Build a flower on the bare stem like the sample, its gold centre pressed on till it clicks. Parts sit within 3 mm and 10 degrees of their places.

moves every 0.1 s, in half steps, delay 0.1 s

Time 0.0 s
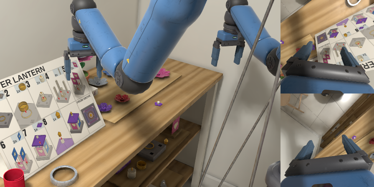C527 R592625562500600500406500465094e614592490 L460625511500600500406500465094e502592447

hold
B501498503
B503494511
B507488523
B511482535
R502502504 L502500504 B515477545
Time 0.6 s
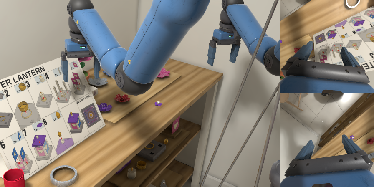C527 R587625565500600500408500461094e613592493 L458625507500600500408500461094e503592447

B517473553
B520469561
B522466568
B524464573
B525463576
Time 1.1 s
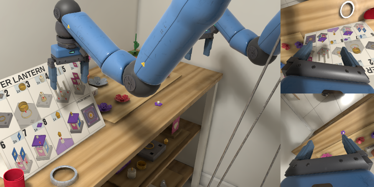C527 R563625579500600500419500441094e605592513 L450625493500600500419500441094e507592444

B525462577
B525462576
B524463574
B523465570
B521468565
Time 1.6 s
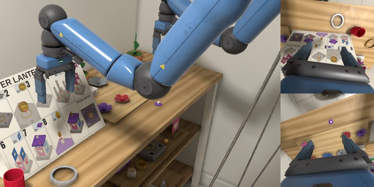C527 R528625587500600500440500420094e588592536 L445625473500600500440500420094e513592441

B519471558
B516476549
B512481539
B508486528
B505491517
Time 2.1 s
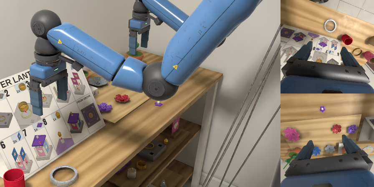C527 R504625587500600500457500410094e570592549 L444625458500600500457500410094e519592441

B502496507
hold
hold
hold
hold
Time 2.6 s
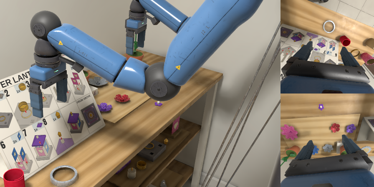C527 R502625586500600500458500409094e569592550 L445625456500600500458500409094e519592441

hold
R510502521504480501460
R522502541508454501460
R533504559512430500460
R539506572516412499460
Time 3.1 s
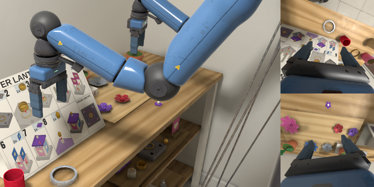C527 R505626592499600504480504402082e571592551 L445625457500600500458500409094e519592441

R543506580517402495460
R543506582519400493464
R542506584520400488500
R541506582522402486500
R543504582521402484500
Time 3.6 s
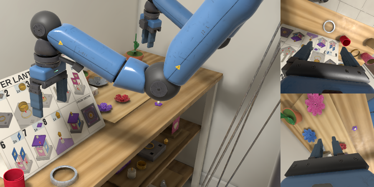C527 R517627614495598518566517427025e577594554 L445625457500600500458500409094e519592441

R543504582523402482500
R543506580524404477500
R543506580524408475500
R543504580523426480500
R541504578521446484500
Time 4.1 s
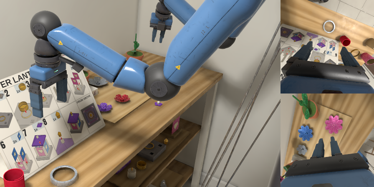C527 R529629636491594533599507508024e583595558 L445625457500600500458500409094e519592441

R532502563517470491500
R522500545512490498500
R512500522506500501500
R505500505
hold
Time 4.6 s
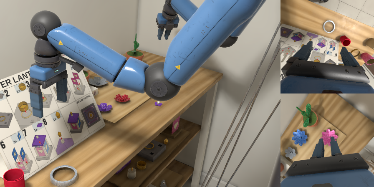C527 R535630649489591541597500526024e586594561 L445625457500600500458500409094e519592441

hold
hold
hold
R500502500 L500502500
R500512500e500512500 L500512500e500512500
R500524500e500526500 L502524500e500526500
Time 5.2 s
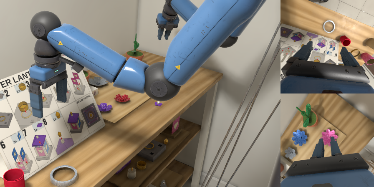C527 R535630649489591541597500526024e586594561 L445625457500600500458500409094e519592441

R500536498e500538500 L502536500e500538500
R500544500e500542500 L500546500e500542500
R500552500e502544500 L500552500e502544500
R500550500e502542500 L500548500e502542500
R500542500e500540500 L500542500e500540500
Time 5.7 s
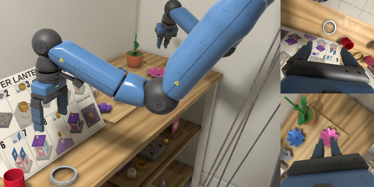C527 R535642649489591541597500526024e586604561 L445637457500600500458500409094e520601441

R500536500e500540500 L500536500e500540500
R500536500e500540500 L500536500e500540500
R500538500e500540500 L500538500e500540500
R500538500e500540500 L500540500e500540500
R502540500e500540500 L500540500e500540500
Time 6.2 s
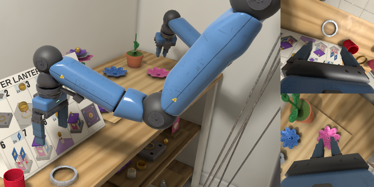C527 R535653649489591541597500526024e586615561 L445648457500600500458500409094e520612441

R502538500e500540500 L500538500e500540500
R500538500e500540500 L502536500e500540500
R500540500e500540500 L502538500e500540500
R500538500e500540500 L500540500e500540500
R500532500e500540502 L500532500e498540500
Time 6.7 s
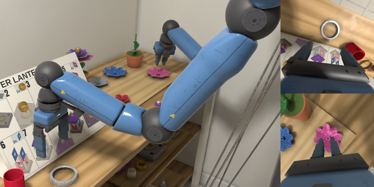C527 R535664649489591541597500526024e586626561 L445659457500600500458500409094e520624441

R500520500e498532502 L500520498e496532501
hold
L500500500
hold
hold
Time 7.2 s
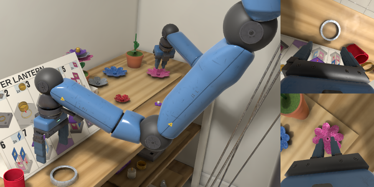C527 R535668649489591541597500526024e586633561 L445663457500600500458500409094e519630441

hold
R497516509
R495530517
R495532517
R497528515
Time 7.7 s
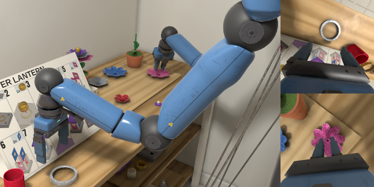C527 R534672651489591541597500526024e585632562 L445663457500600500458500409094e519630441

R500524510
R499520504
R500512500
R500502500
R500502500500500500490
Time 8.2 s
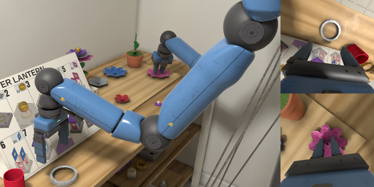C527 R534677653489591541597500526024e585631563 L445663457500600500458500409094e519630441

hold
hold
hold
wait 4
R500480500500500500495
R498456500
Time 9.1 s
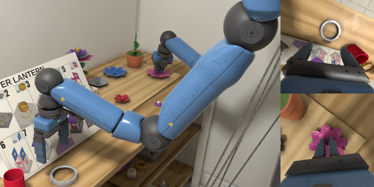C527 R534677653489591541597500526016e585631563 L445663457500600500458500409094e519630441

R494434511500498500500
R490422524
R486414533500498500504
R482414536500496500500
R482414538
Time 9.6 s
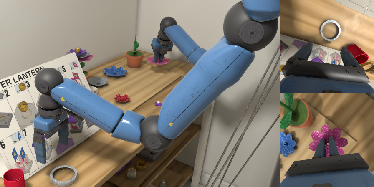C527 R532660657489591541596500527016e581627569 L445663457500600500458500409094e519630441

R482416538500498500500
R482414538500496500500
R484418535
R489432528500498500500
R491450520
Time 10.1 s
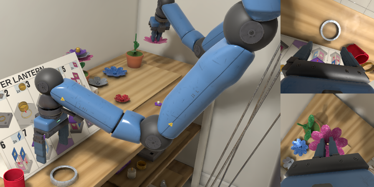C527 R527636668488591540595500530016e574615583 L445663457500600500458500409094e519630441

R494472511
hold
hold
hold
hold
R475500509
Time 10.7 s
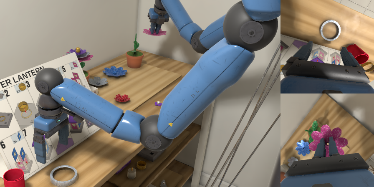C527 R526630671487591540595499531016e572611586 L445663457500600500458500409094e519630441

R447500520
R426498528
R418500531
R426500530
R439500523
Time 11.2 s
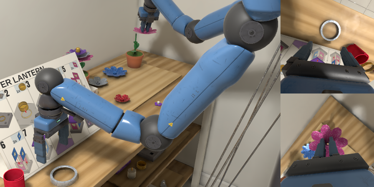C527 R511630676488591540595499531016e563600591 L445663457500600500458500409094e519630441

R464506513
R487514504
R498518500
R500520500
R500530500
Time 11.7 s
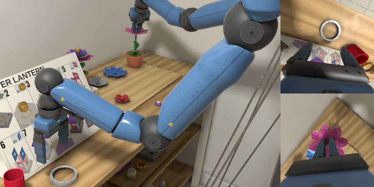C527 R502633680488591540595499531016e558591593 L445663457500600500458500409094e519630441

R500540500
R502542500
R502538500
R500522500
R500506500
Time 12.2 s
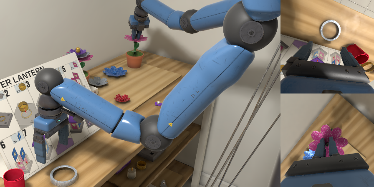C527 R502643680488591540595499531016e559592593 L445663457500600500458500409094e519630441

hold
hold
R500500500498500500510
R500500500498500500508
hold
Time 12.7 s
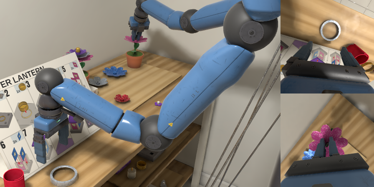C527 R502643680487591540595500531016e559592593 L445663457500600500458500409094e519630441

hold
hold
hold
hold
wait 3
R504480489
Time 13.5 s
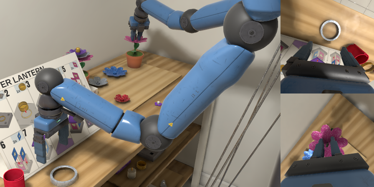C527 R502643680487591540595500531024e559592593 L445663457500600500458500409094e519630441

R506460475500498500500
R506456452502494502500
R503468428502490502500
R485498415500490500500
R460524416500490500500
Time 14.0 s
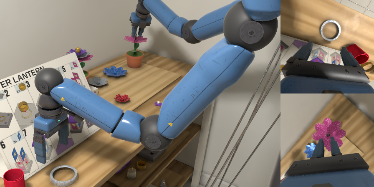C527 R503636670485590540594500535024e561603586 L445663457500600500458500409094e519630441

R447540418502484500500
R445546419502478500500
R445546420500476502500
R443544423500478502500
R443544423502478502500
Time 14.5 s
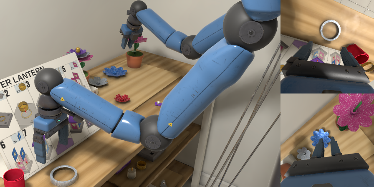C527 R490646647478590538587500550024e560614573 L445663457500600500458500409094e519630441

R443546421502478502500
R441548423500480502500
R441548423500480502500
R444548425502480502500
R446546426502482502500
